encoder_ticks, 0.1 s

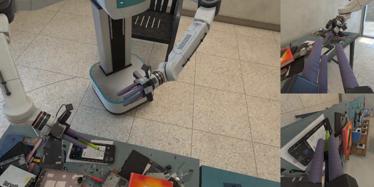R joints 124 78 28 78 6 -49 -28, 667 -535 820, 62 56 -54, -7 73 68, 13. L joints 86 3 67 74 70 -32 38, 615 -340 902, 9 -100 0, -100 -9 2, 38. Torso joints 637. Camera 988 -550 1513, -47 36 -80, 55 84 6
3454,2932,2370,2940,2115,1491,1732,13,3031,2084,2807,2888,2840,1687,2481,38,637

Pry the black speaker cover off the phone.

3536,2892,2301,2953,2019,1499,1845,0,3031,2084,2807,2888,2840,1687,2481,38,637
